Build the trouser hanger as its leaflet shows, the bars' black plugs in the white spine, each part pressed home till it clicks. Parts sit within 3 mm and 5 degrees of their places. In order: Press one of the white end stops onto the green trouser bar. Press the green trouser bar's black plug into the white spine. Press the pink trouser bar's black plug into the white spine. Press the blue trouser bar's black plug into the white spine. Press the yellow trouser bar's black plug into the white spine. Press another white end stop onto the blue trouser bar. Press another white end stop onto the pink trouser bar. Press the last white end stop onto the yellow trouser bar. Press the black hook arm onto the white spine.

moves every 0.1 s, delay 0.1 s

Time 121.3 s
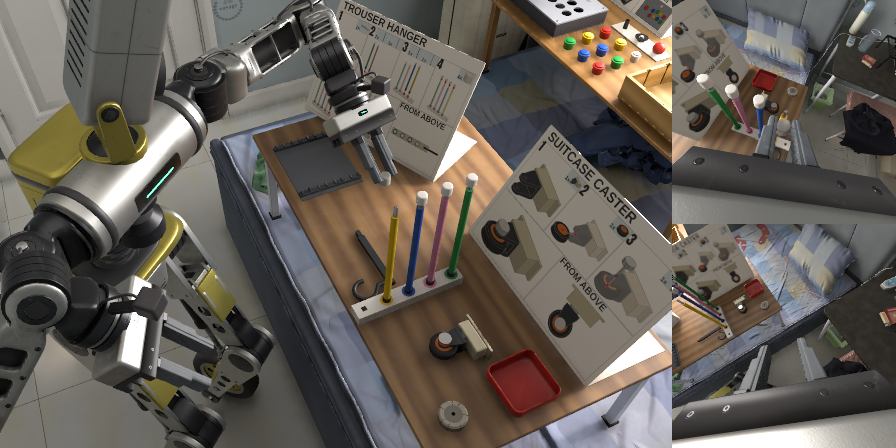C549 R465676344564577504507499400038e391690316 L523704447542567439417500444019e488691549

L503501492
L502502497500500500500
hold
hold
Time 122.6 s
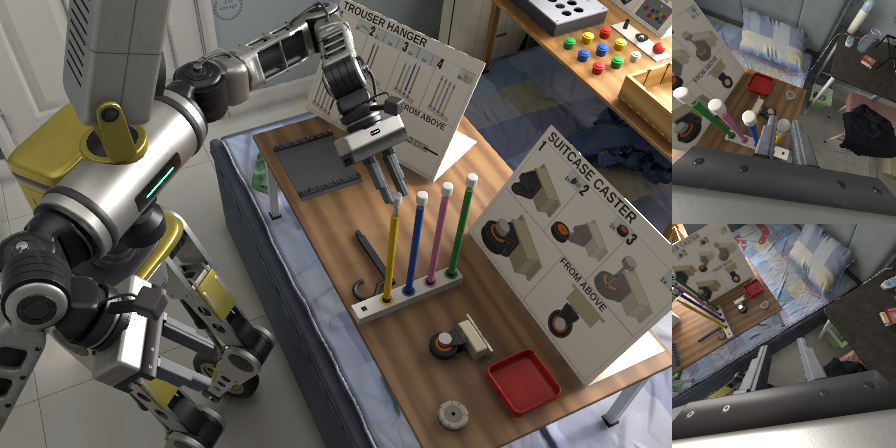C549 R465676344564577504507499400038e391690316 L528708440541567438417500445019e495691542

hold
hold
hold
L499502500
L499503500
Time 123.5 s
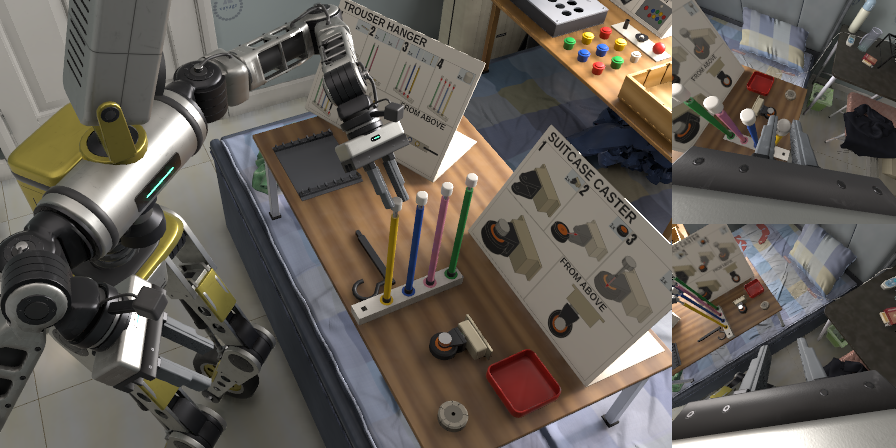C549 R465676344564577504507499400038e391690316 L528710439541567438417500445019e495692543

L500505500
L500505500
L500505500
L500508500
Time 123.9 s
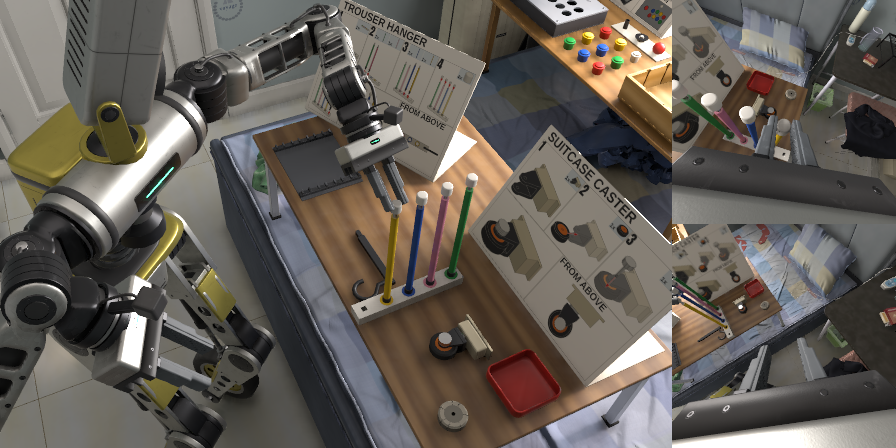C549 R464676344564577504507499400038e391690316 L528712439542566438417500444019e494693543

L500510500
L500512500
L500514500
L500517500
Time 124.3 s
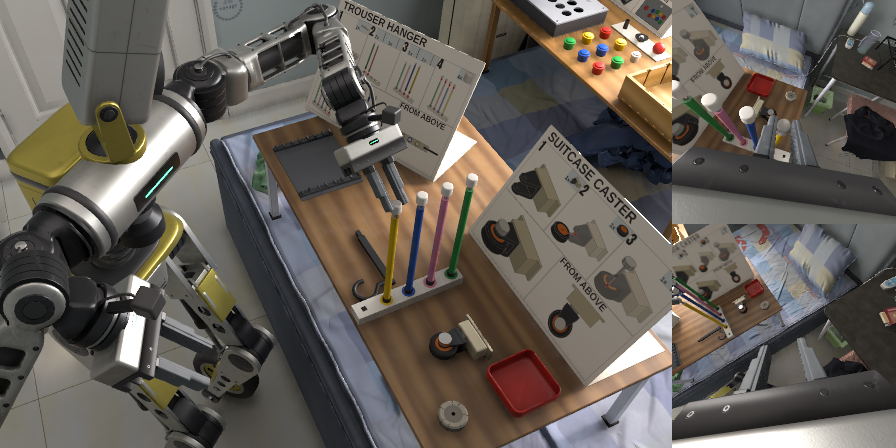C549 R464676344564577504507499400038e391690316 L528712439543564437417501444019e494693544

L500518501
L500520501
L500520501
L500520501
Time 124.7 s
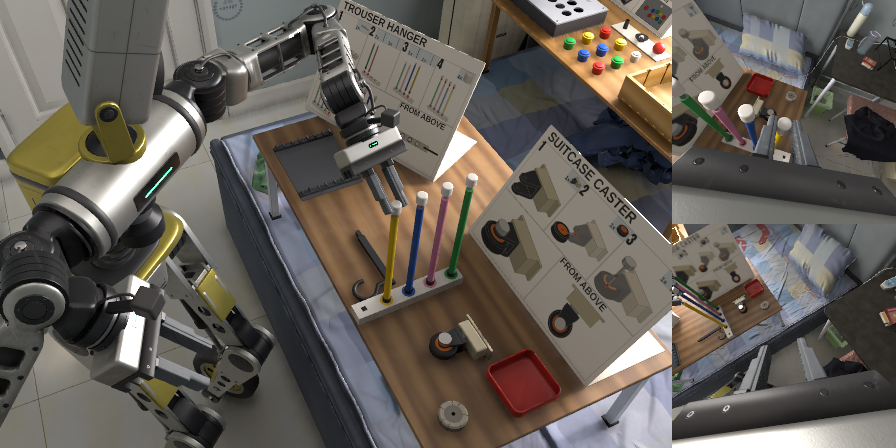C549 R464676344564577504507499400038e391690316 L528714439543564436417501445020e493693544

L500520501
L500520500
L500520500
L500521501
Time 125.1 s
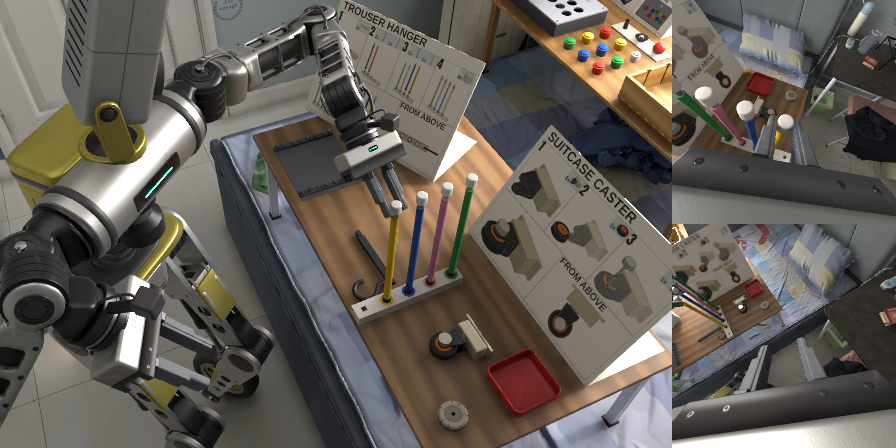C549 R464676344564577504507499400038e391690316 L528716439544563436417501444019e493694544

L502501500500500501500
hold
hold
hold
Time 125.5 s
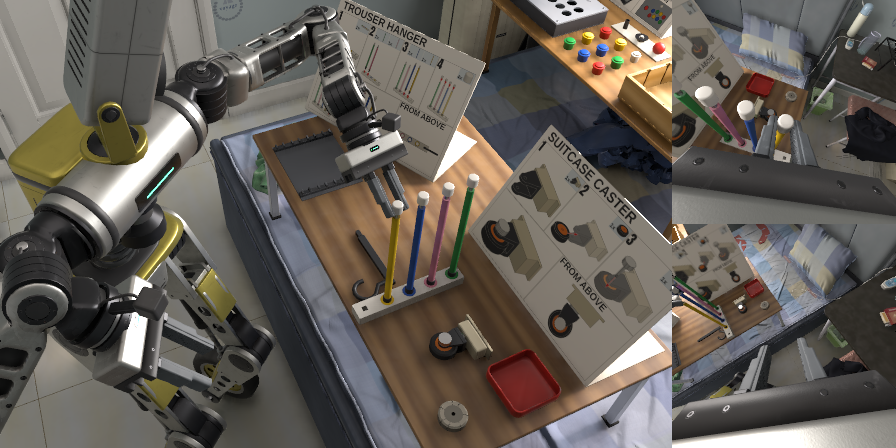C549 R465677344564577504507499400038e391690316 L529716439543563436417501445019e493694545

hold
L500501500500500500500
L500501500500500500519
hold
L500501500
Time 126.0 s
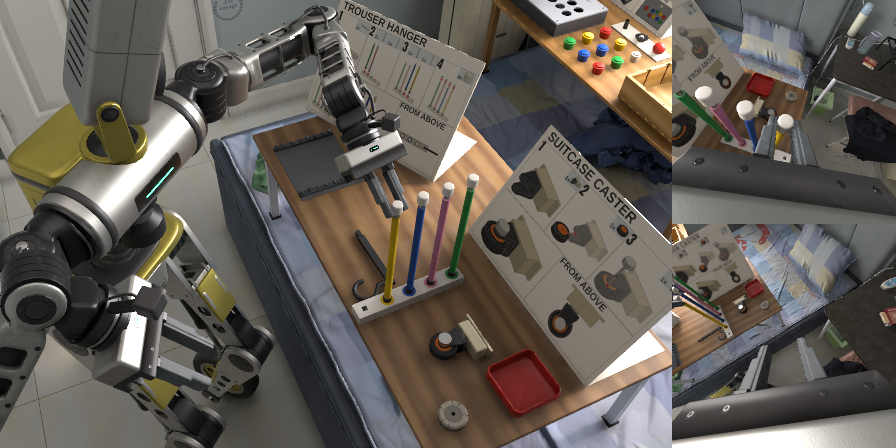C549 R464676344564577504507499400038e391690316 L529716439544563436417501445019e493694544

hold
L500497501
L500490503499500499500
L501481505498499498500
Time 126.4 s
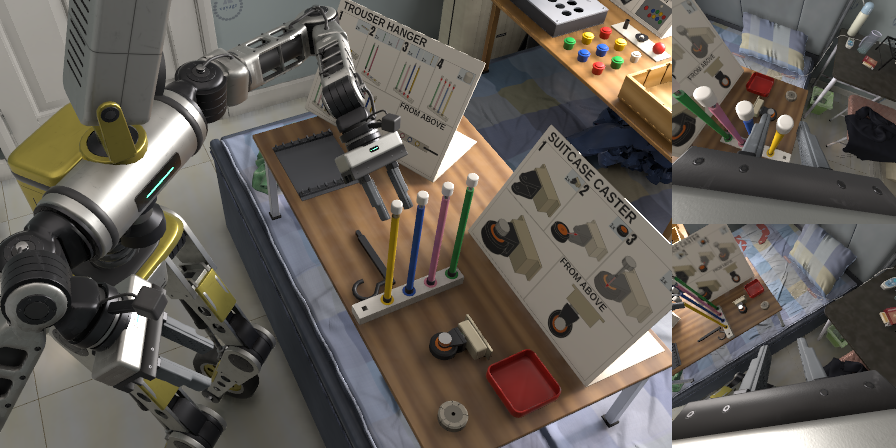C549 R465676344564577504507499400038e391690316 L529716439543563436417501445038e493694545

L504471506495499496500
L510465507492498493500
L518461507490497490500
L523458505488497489500
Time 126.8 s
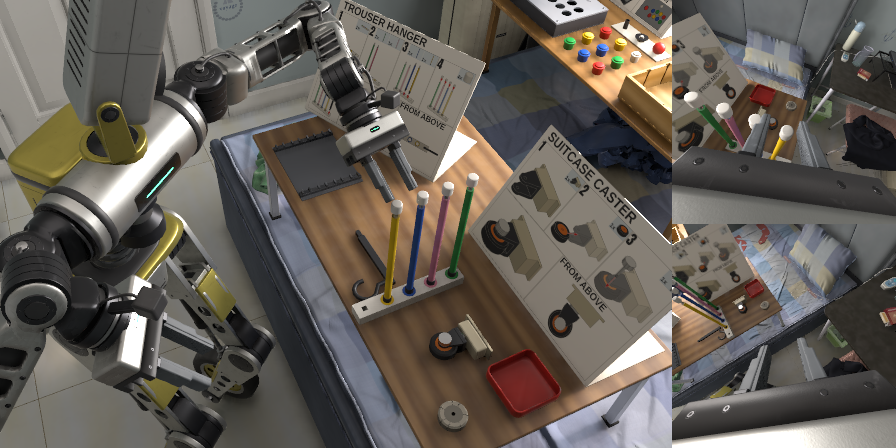C549 R465676344564577504507499400038e391690316 L531704442548556433418502443038e490692547

L525457504486497488500
L525457504485496487500
L525458505485496487500
L525458505486496487500
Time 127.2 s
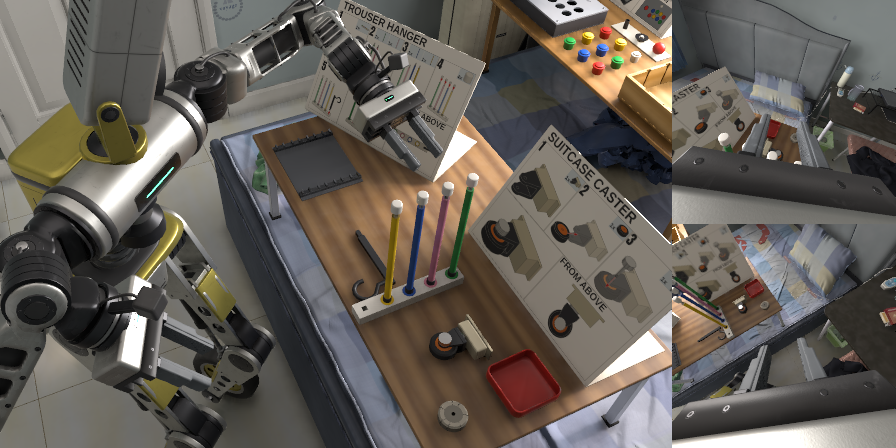C549 R465676344564577504507499400038e391690316 L541686444560533427421504438038e487691549

L525458506486496487500
L523458507486497487500
L521458510487497486500
L517458514488498484500
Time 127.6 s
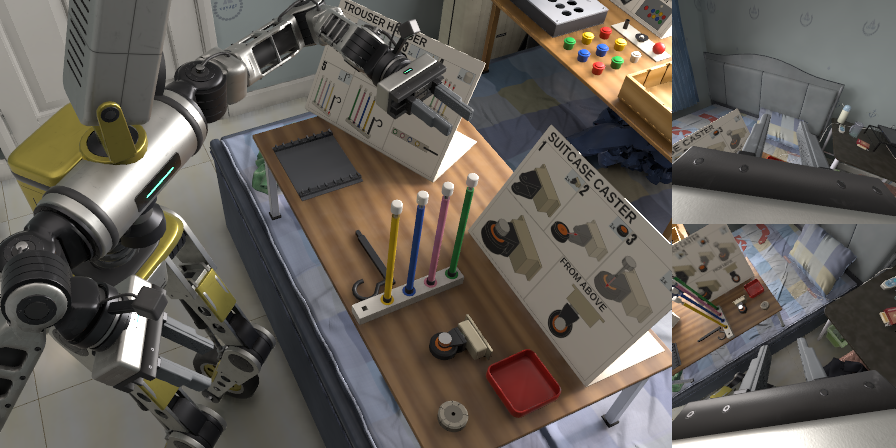C549 R465676344564577504507499400038e391690316 L551668446567506426426506433038e488692549

L512459518490499483500
L509459522492499483500
L506459525493500482500
L505461526493500482500
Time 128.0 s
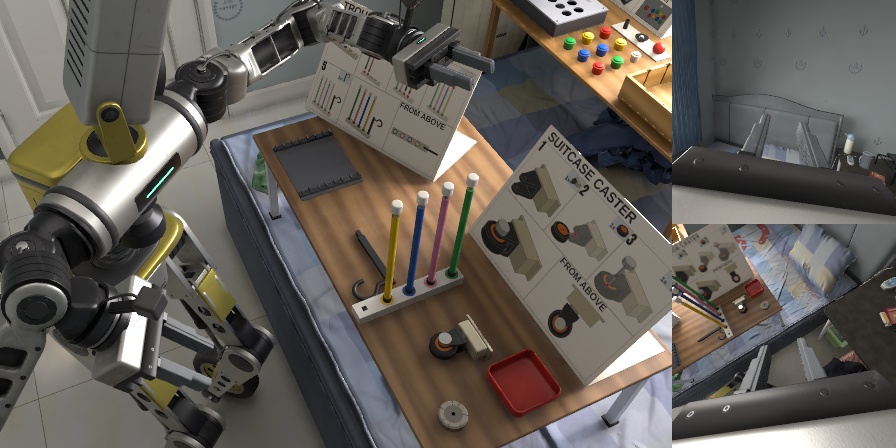C549 R465676344564577504507499400038e391690316 L557651454567479428429513430038e487692550

L504463526494500482500
L504466526497500482500
L503471528500500482500
L502478529503500483500
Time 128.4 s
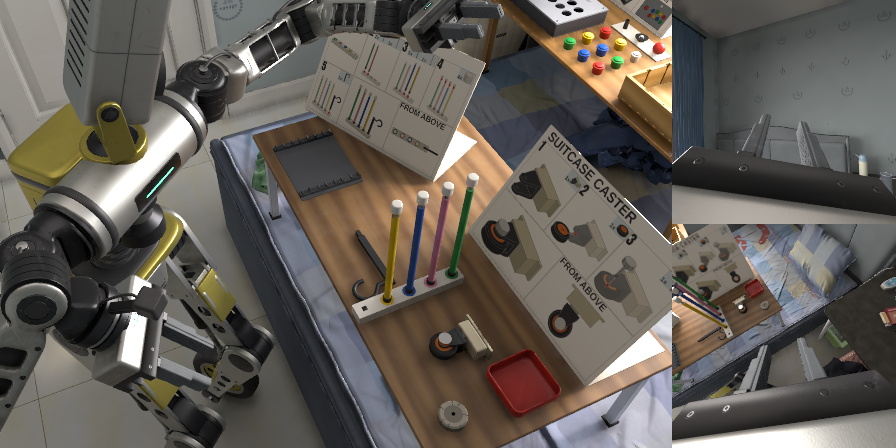C549 R465676344564577504507499400038e391690316 L558635465558457431434526429038e485692551

L501486531507499484500
L500494532510499486500
L502502532513498489500
L504509532514498492500
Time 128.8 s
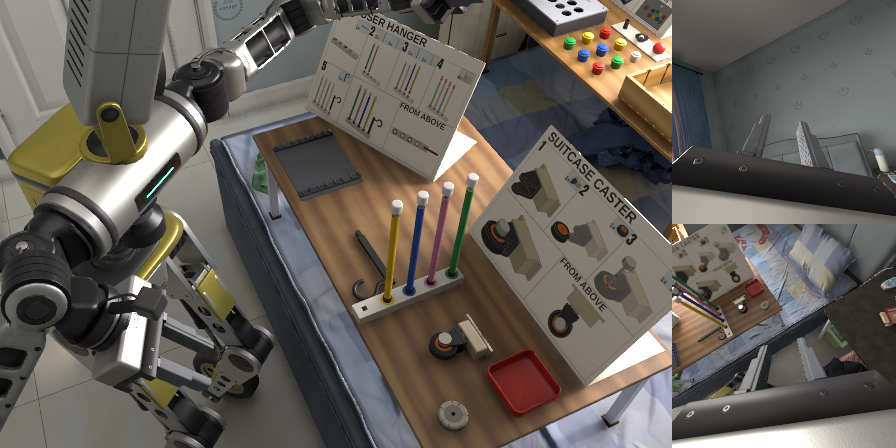C549 R465676344564577504507499400038e391690316 L559629478547451426444547432038e480689555

L507517532515497496500
L509524534516495500500
L511529534517494503500
L512532535517494505500
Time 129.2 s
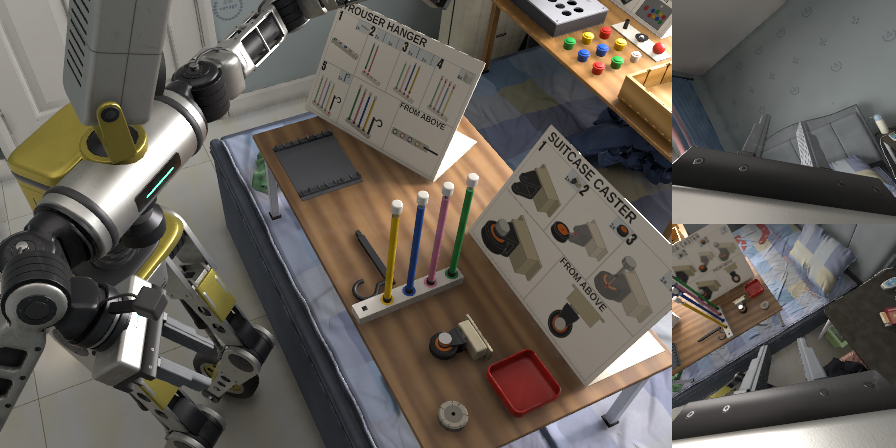C549 R465676344564577504507499400038e391690316 L561635491548465419450565443038e475689557

L511534535517493507500
L509534537515493509500
L507534538513492510500
L505534538512492512500
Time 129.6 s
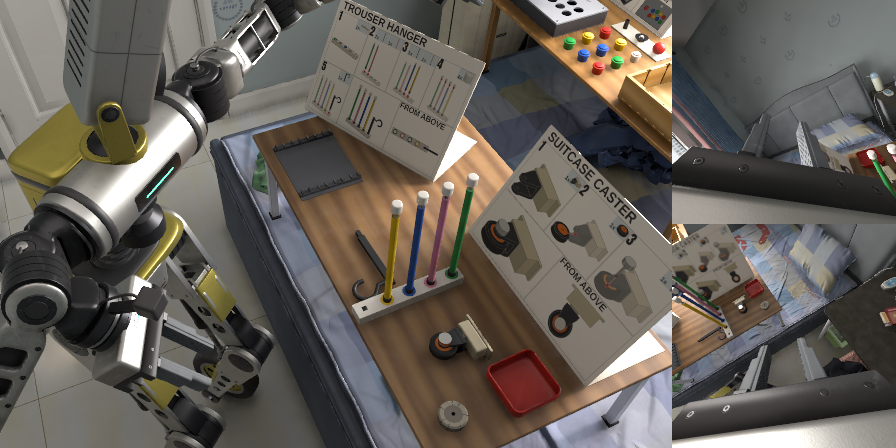C549 R465676344564577504507499400038e391690316 L566649507558490419448572454038e471690560

L503534539510491514500
L501534540509491515500
L500534540509491515500
L500534540509491515500
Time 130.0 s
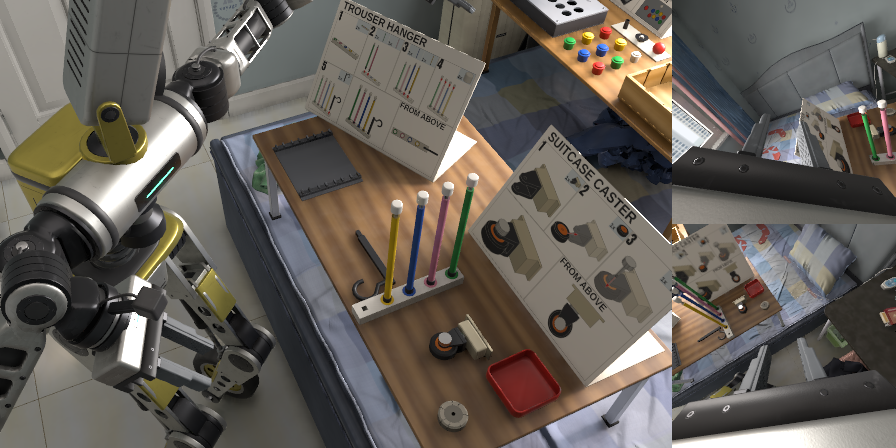C549 R465676344564577504507499400038e391690316 L567664524567514427440568458038e466689562

L499534540508490515500
L497533539507490515500
L493532537506490516500
L489530536505490516500
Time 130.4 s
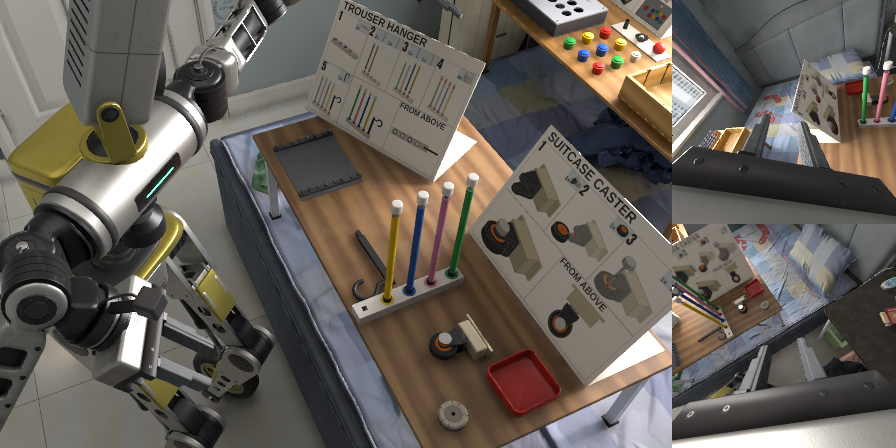C549 R465676344564577504507499400038e391690316 L566678541571537440432559456038e463688563

L485528534503490516500
L481526532502490516500
L479525531501490516500e490499503
L478525530501489517500
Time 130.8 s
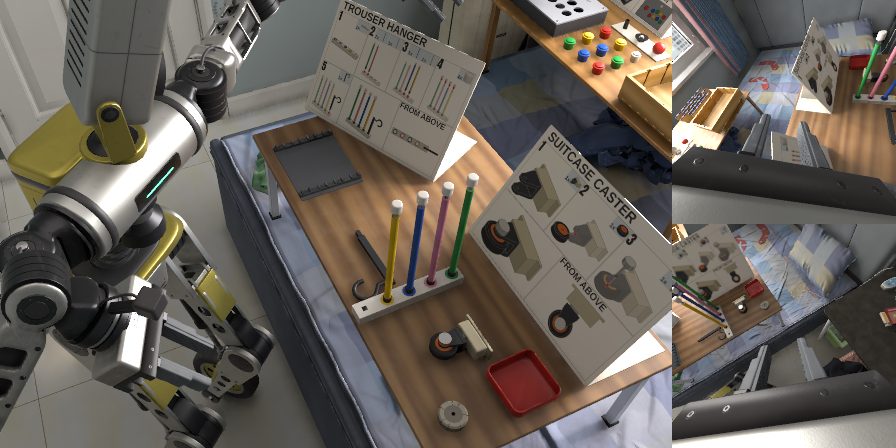C549 R465676344564577504507499400038e391690316 L560691555568556452427544448038e458687564

L478525530501489517500
L478525530501489517500
L478524530501490516500
L478523530501490516500
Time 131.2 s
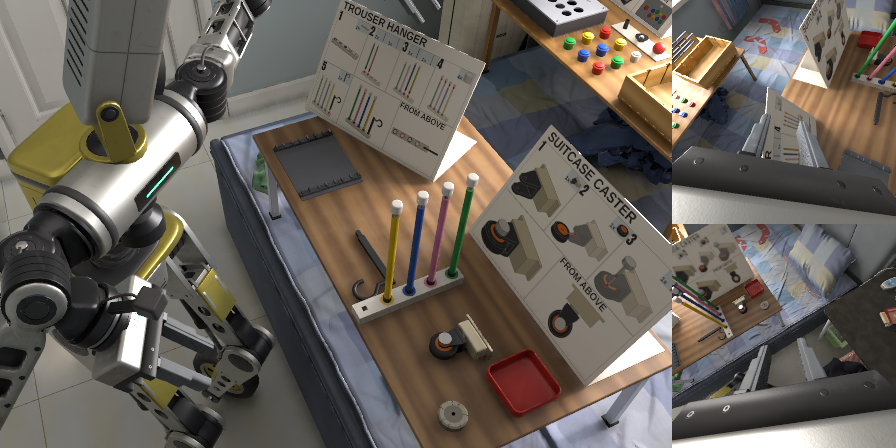C549 R464676344564577504507499400038e391690316 L551701568559572463427527437038e455686564

L481522528501491515500
L485520525501492512500
L492516521501494509500
L498512518500496506500
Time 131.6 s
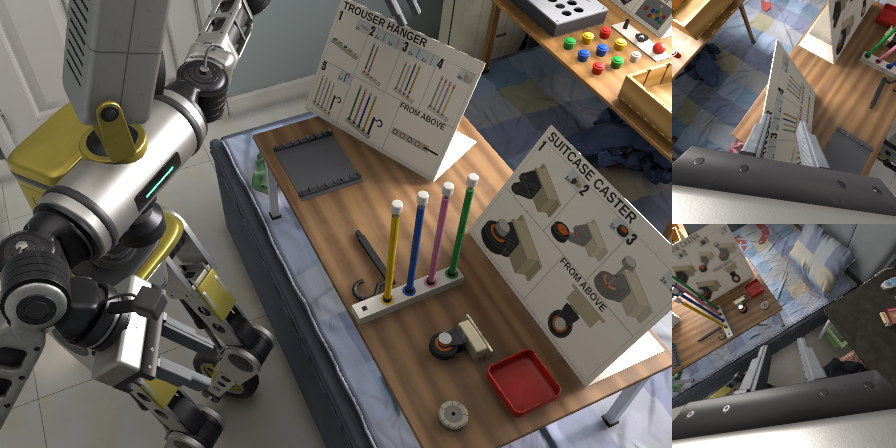C549 R465676344564577504507499400038e391690316 L543711580547584471432512427038e455684564

L505510514500498503500
L509507512
L510505510
L508505508
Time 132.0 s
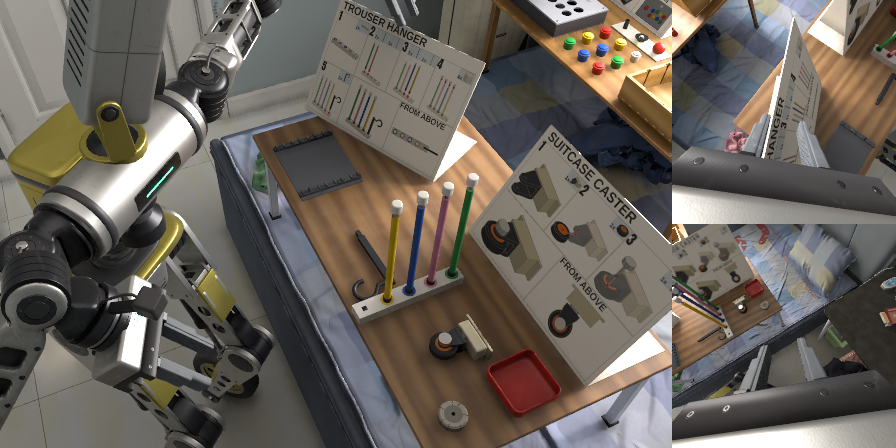C549 R465676344564577504507499400038e391690316 L544715587543586473435509425038e462685563

L504504504
hold
hold
hold
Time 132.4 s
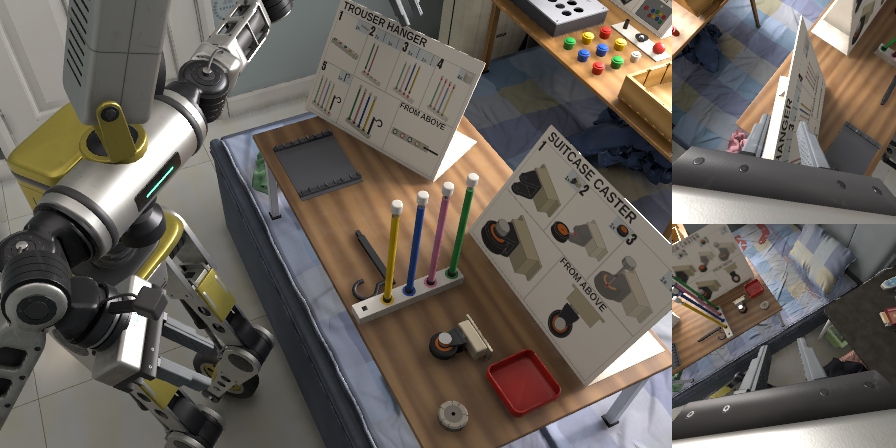C549 R464676344564577504507499400038e391690316 L546716589543586473435509425038e466686561

L503501502
L504502504
hold
hold
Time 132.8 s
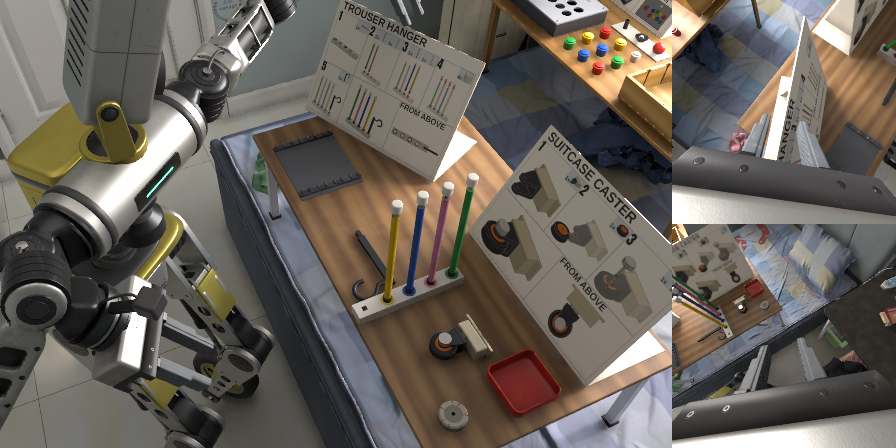C549 R465676344564577504507499400038e391690316 L547717590543586473435509425038e468687561

hold
hold
hold
L500504499500500500516
L498509497
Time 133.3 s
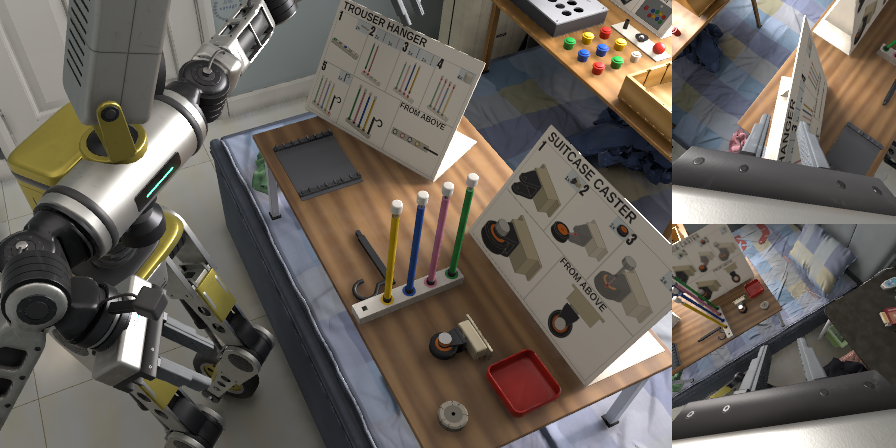C549 R465676344564577504507499400038e391690316 L547717590543586473435509425038e469687560

L497515496
L497519497
L499521498
L500520499
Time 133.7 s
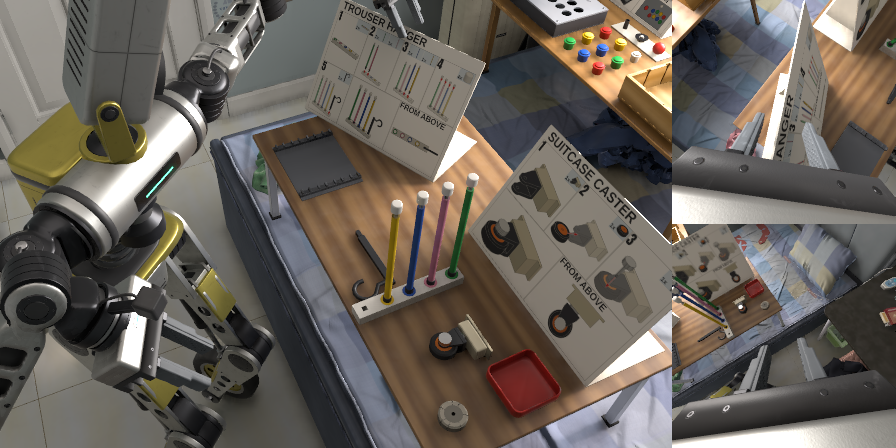C549 R464676344564577504507499400038e391690316 L546724588543586473435509425054e464686562

L500516500
L499511500
L500505500
L500502500
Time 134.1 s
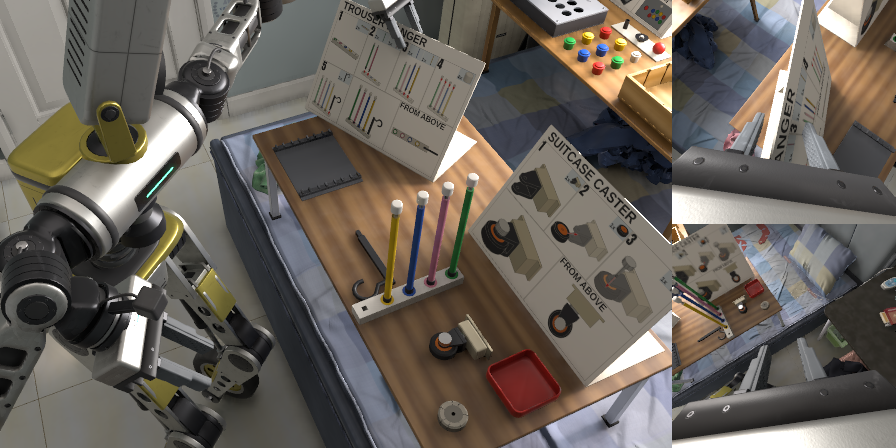C549 R465676344564577504507499400038e391690316 L546730588543586473435509425054e462686563

hold
hold
L500500501500500500460
L500500500500500500460
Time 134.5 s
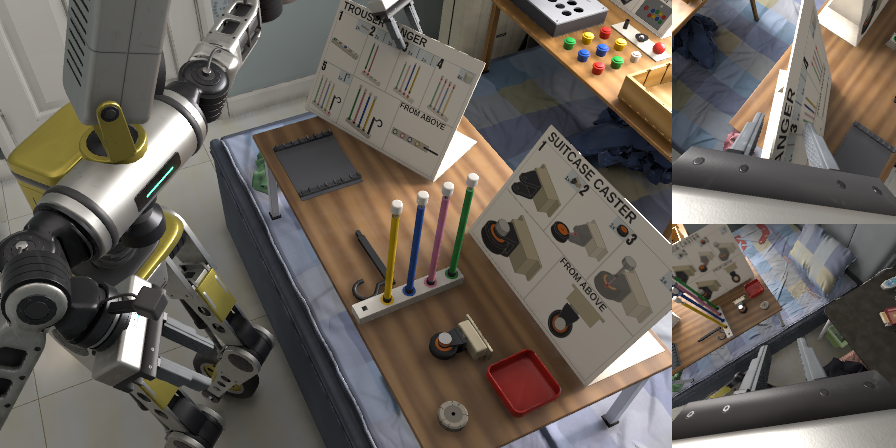C549 R465676344564577504507499400038e391690316 L546730588543586473435509425054e462686563

L500500500500500500460
L500500500501500500490
L501502502502500499490
L500500500501500500490
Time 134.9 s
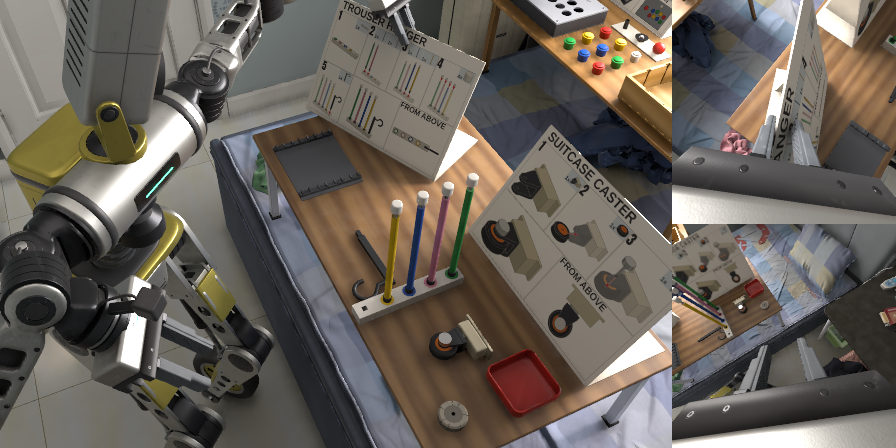C549 R464676344564577504507499400038e391690316 L545729588542586471434507425023e463686562

L497498497500500501500
L494496493499500501490
L490494490498500502490
L488494487497500504490
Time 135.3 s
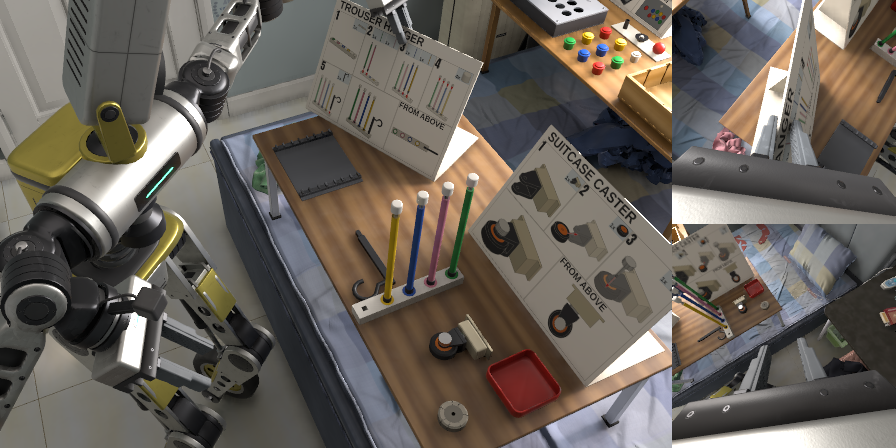C549 R464677344564577504507499400038e391690316 L543727585539586467434501425018e463686563

L486494486496500505491
L485494484496500505492
L485494484496500505494
L486493485496500505495e487499502
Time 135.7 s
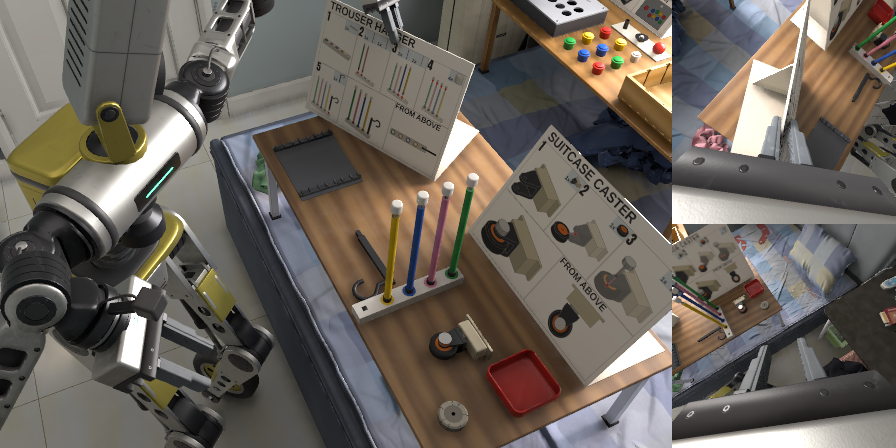C549 R464677344564577504507499400038e391690316 L537723578532586460435489425009e458683564

L487491486496501504500
L490485489497501502500
L494479490498501502500
L498477488499503501500
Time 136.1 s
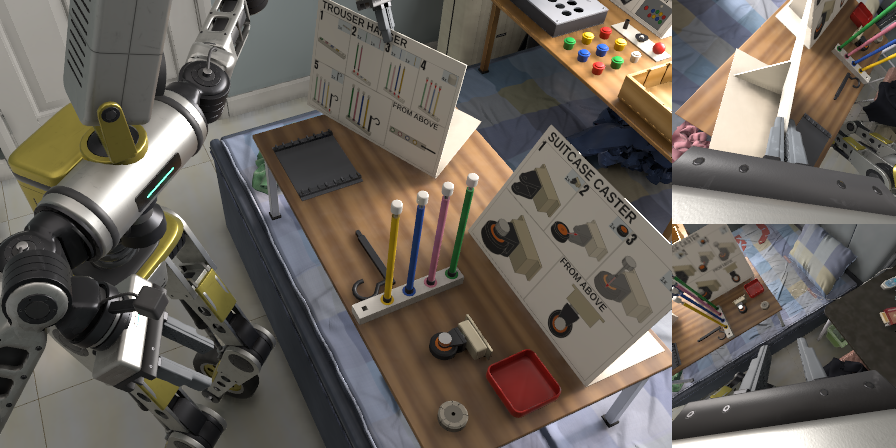C549 R465676344564577504507499400038e391690316 L532719573526585454435480426003e454683564

L503478484499506501500
L507484476499510501500
L511490469499513501500
L516496463499515500500
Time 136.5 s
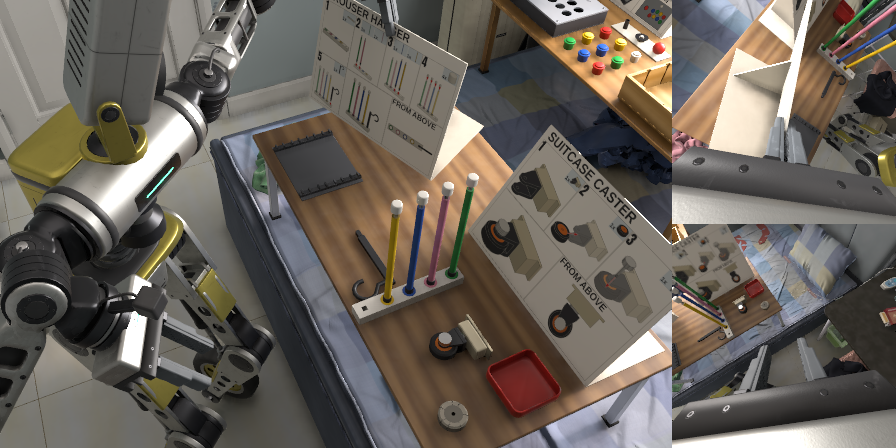C549 R465676344564577504507499400038e391690316 L534711564519585451428478434003e458682563

L520499459498515500500
L523502459498513501500
L525503462499510501500
L523507469499507500500
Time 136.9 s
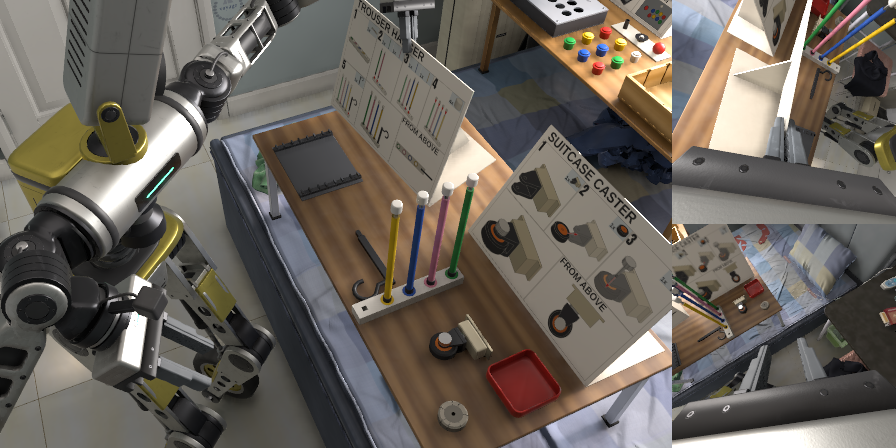C549 R465676344564577504507499400038e391690316 L542711548507584447417476450003e470687560

L518511476499505500500
L510516487
L505518494500501500500
L501516499
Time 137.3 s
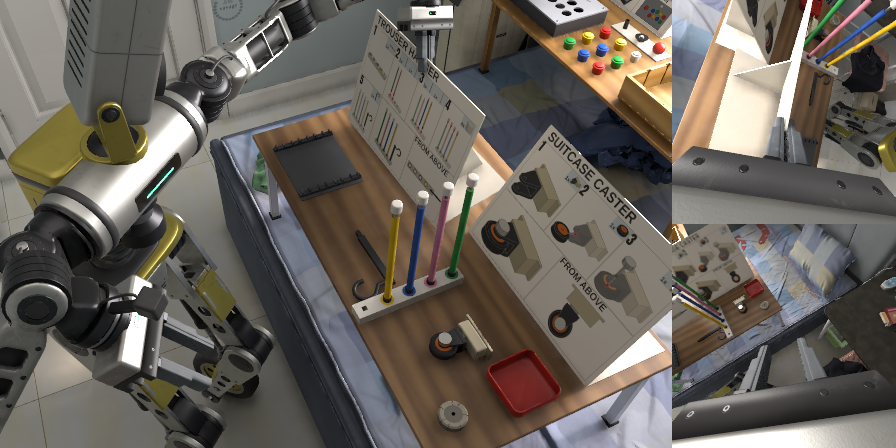C549 R465676344564577504507499400038e391690316 L549717539504584446414475456003e479692555

L500512499
L500508500
L499504500
hold
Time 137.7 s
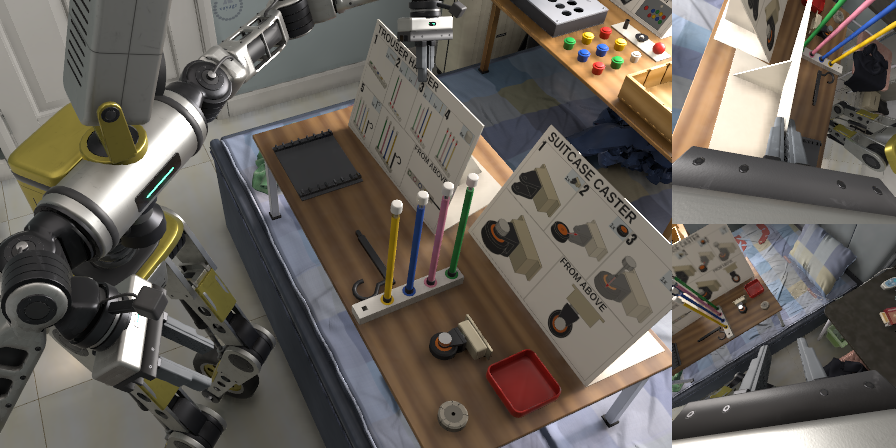C549 R465676344564577504507499400038e391690316 L549722539504584446414476456003e478692556

hold
hold
L500500500500500500540
L500500500500500500540
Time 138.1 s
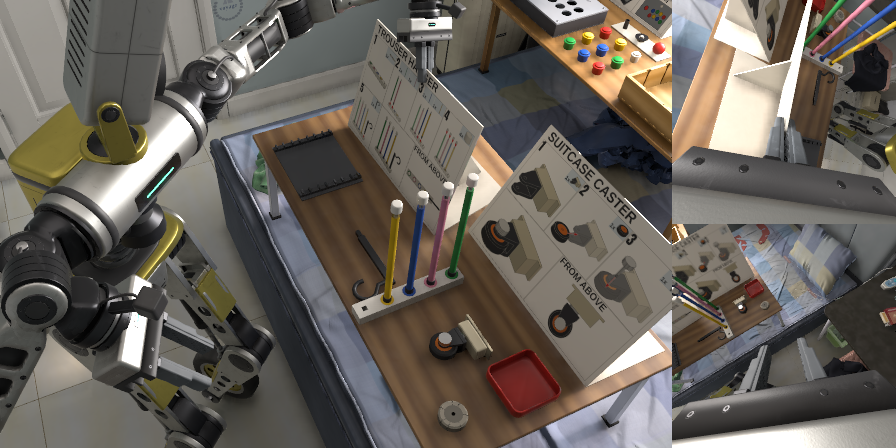C549 R465676344564577504507499400038e391690316 L549722539504584446414476456008e478692556

L500500500500500500522
hold
L502501501500500499500
L505502503501500498500
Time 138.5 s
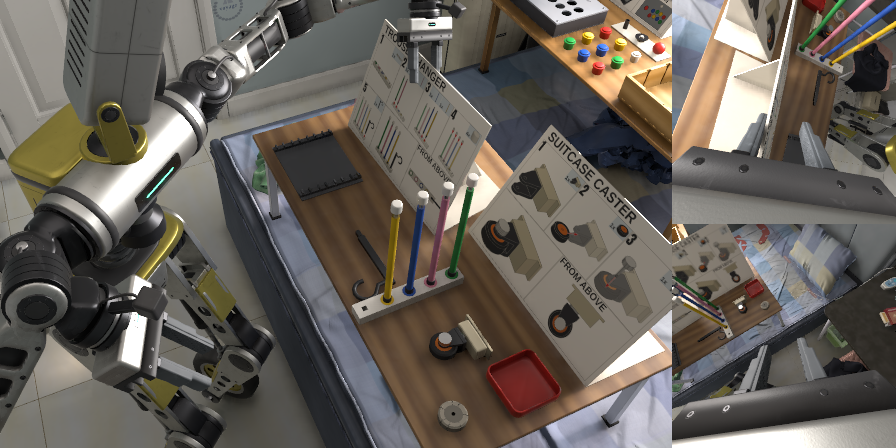C549 R465676344564577504507499400038e391690316 L549722539504584446414476456046e478692556

L509504505502500497500
L514505506502500495500
L517507508503500494500
L519508509504500493500
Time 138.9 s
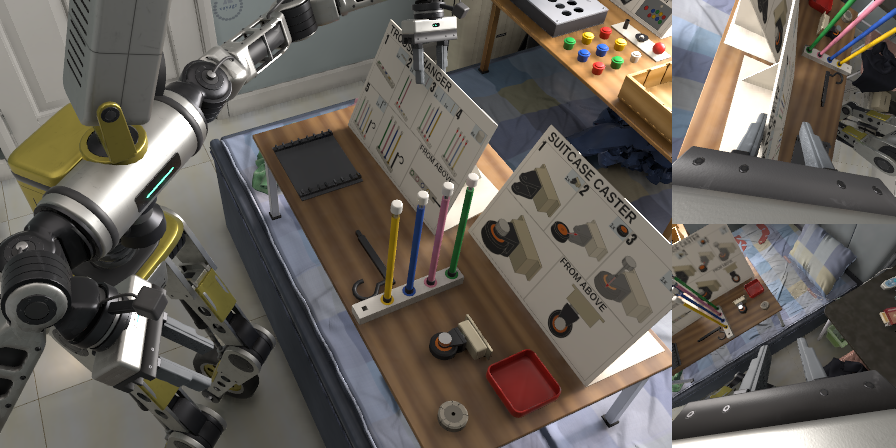C549 R465676344564577504507499400038e391690316 L554724541509585448412482455046e480693555

L520508510504500493500
L520508510504500492500
L518506509503500493500
L515500508503500494500
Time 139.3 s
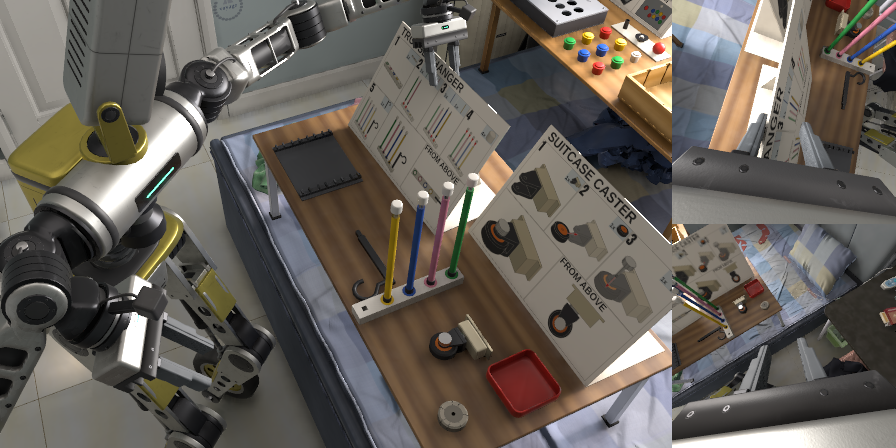C549 R465676344564577504507499400038e391690316 L562727545518587453411494455046e484695552

L511492505503500496500
L506484502
L500482496503500500500
L493486488505500502500
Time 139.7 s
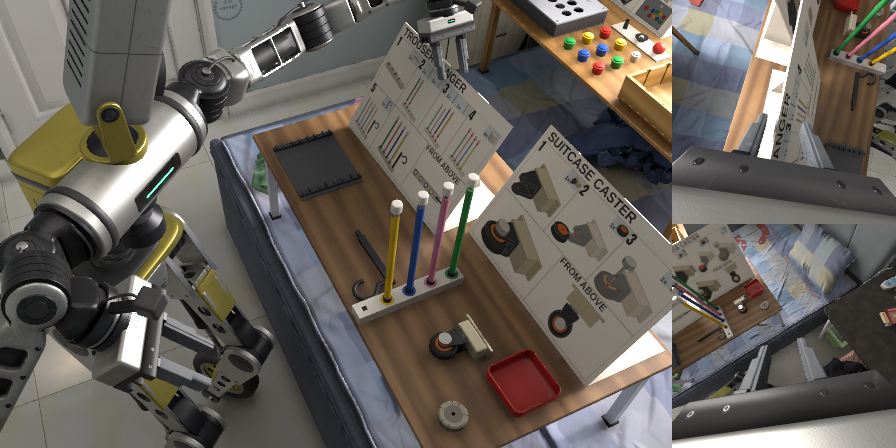C549 R465676344564577504507499400038e391690316 L566723547521587456411499455046e488695549

L486494480508499505500
L480504471510499508500
L476513464512499509500
L474518461513499509500
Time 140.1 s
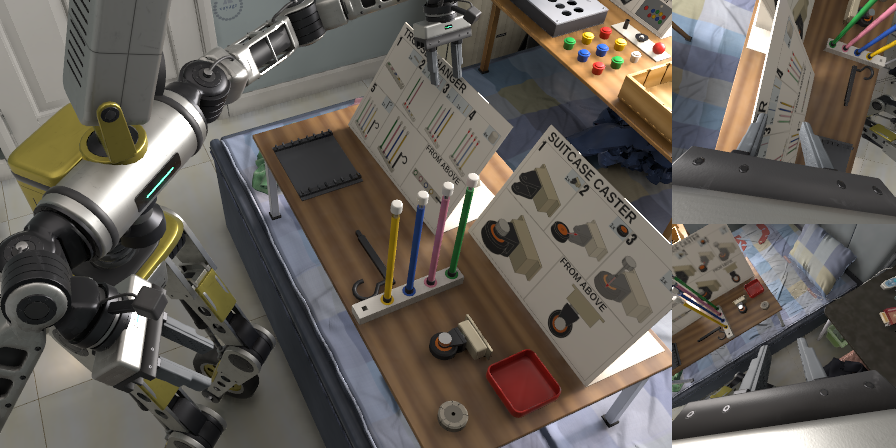C549 R465676344564577504507499400038e391690316 L559722537514594468411498454046e484694552

L473521460513499508500
L473523460513500507500
L474525460512500506500
L475527460510500505500e506504497
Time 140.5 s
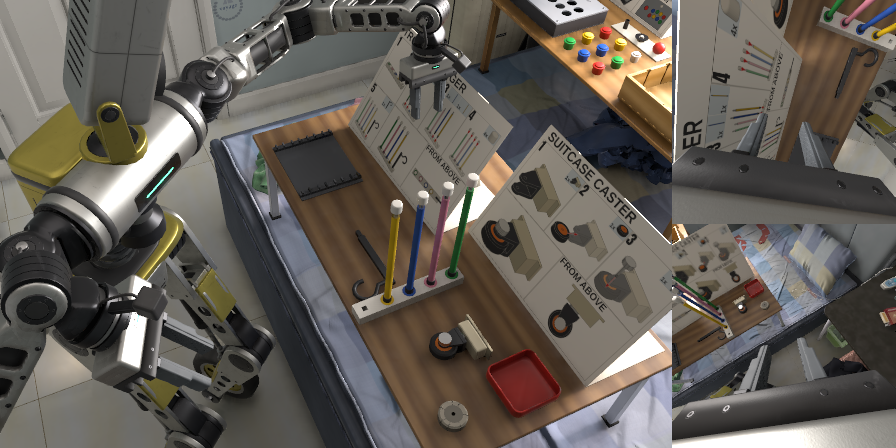C549 R464676344564577504507499400038e391690316 L548731520504599487412498452046e481694554

L476529461508501504500e507505495
L477529462507501503500
L477531462507501502500
L478533463506501501500
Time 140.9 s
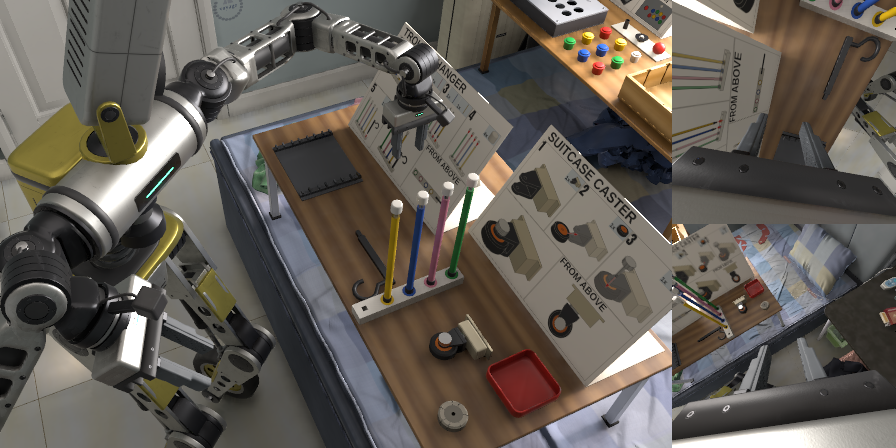C549 R464676344564577504507499400038e391690316 L538743504499600500412499453046e484697552

L478534464504501501500
L479534464503501501500
L479535464502502501500
L480536465
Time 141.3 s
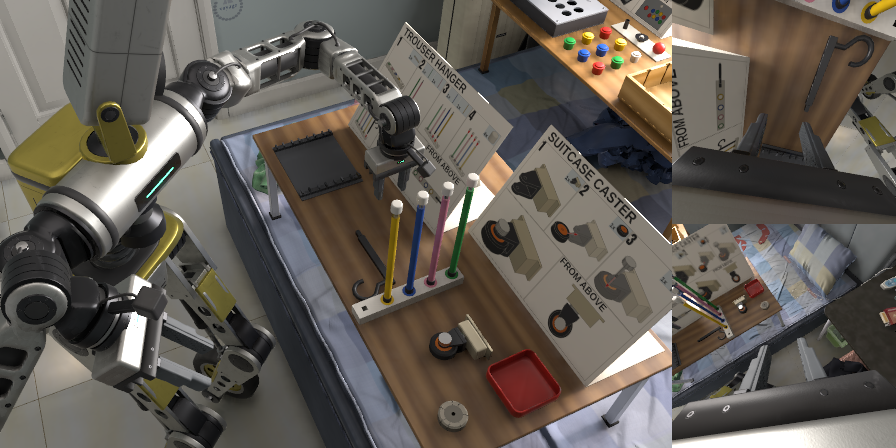C549 R464676344564577504507499400038e391690316 L529758488498600506411501454046e490704546

L482533469500501501500
L485530475
L490525482
L494519489
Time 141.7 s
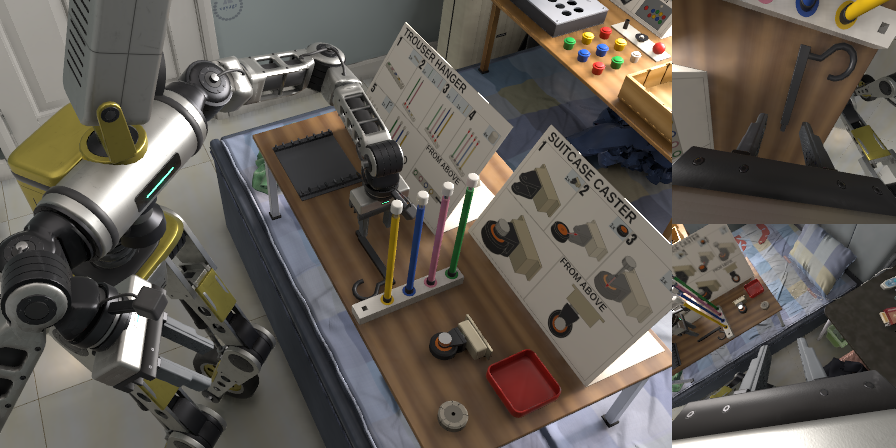C549 R465676344564577504507499400038e391690316 L522772476497600507410500455046e494713539

L497513495
L499509499
L500505500
hold
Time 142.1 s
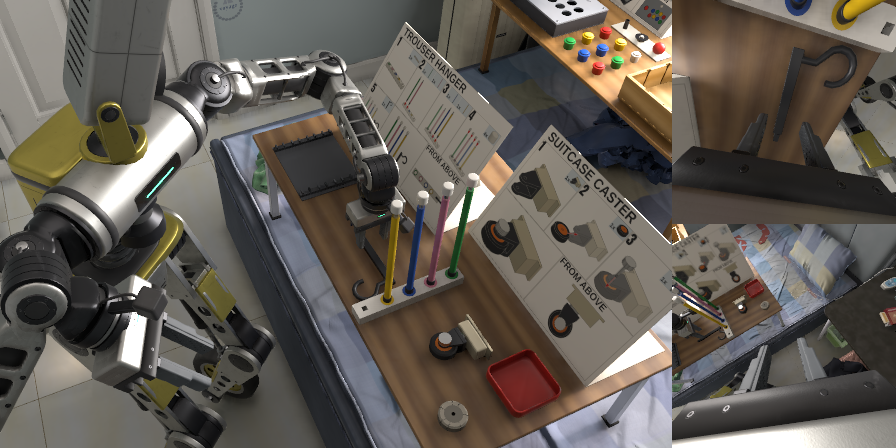C549 R465676344564577504507499400038e391690316 L521777474497600507411500455046e495716537

hold
hold
L500500500
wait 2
L500505500500500500484
L501511501
L501515501
L501517501500499500500
